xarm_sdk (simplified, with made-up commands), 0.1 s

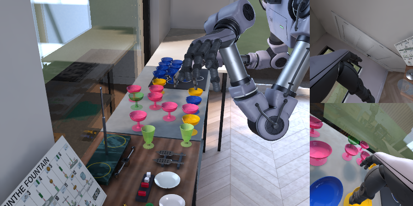R 367 -374 109, 1 -1 -100, 93 -36 1, 89, tips 15 -6 124, 25 98 125, 5 99 125, -11 40 66, -27 38 59. L 387 465 476, 10 57 -81, -68 -56 -48, 96, tips 15 12 123, 26 -105 124, 5 -106 125, -16 -106 122, -40 -102 103. Base. Camera 470 1165 762, 3 -90 -44, -100 -3 -1
right.set_servo_cartesian([367.1, -373.9, 109.3, 179.5, 0.3, 68.8])
right.set_gripper_position(787)
right.move_thumb(14.8, -5.5, 124.2)
right.move_index(25.2, 98.2, 125.3)
right.move_middle(5.0, 98.6, 125.2)
right.move_ring(-11.3, 40.1, 65.9)
right.move_little(-27.1, 37.7, 59.2)
left.set_servo_cartesian([386.6, 465.2, 476.1, -149.6, 19.6, -39.4])
left.set_gripper_position(850)
left.move_thumb(15.0, 12.0, 123.1)
left.move_index(25.9, -105.4, 124.4)
left.move_middle(5.0, -106.2, 125.3)
left.move_ring(-16.1, -106.4, 121.7)
left.move_little(-39.7, -102.0, 103.2)
base.move(0.0, 0.0, 0.0)

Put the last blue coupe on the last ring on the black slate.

right.set_servo_cartesian([343.5, -327.9, 108.1, 180.3, -0.1, 69.5])
right.move_thumb(14.9, -5.5, 124.2)
right.move_index(25.0, 97.5, 125.3)
right.move_middle(5.0, 98.8, 125.2)
right.move_ring(-11.4, 40.1, 66.0)
right.move_little(-27.3, 37.6, 59.3)
left.set_servo_cartesian([386.6, 465.2, 476.0, -149.6, 19.6, -39.4])
base.move(0.0, 0.1, 0.0)
